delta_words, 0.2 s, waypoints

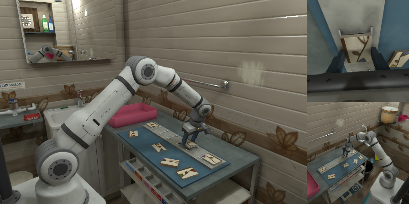R 179 505 984, -19 94 28, -83 0 -55, 55. Camera 560, 0 28 96, 100 1 0

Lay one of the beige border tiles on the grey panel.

R left 6 down 6 away 9 tipaway 0 close 10
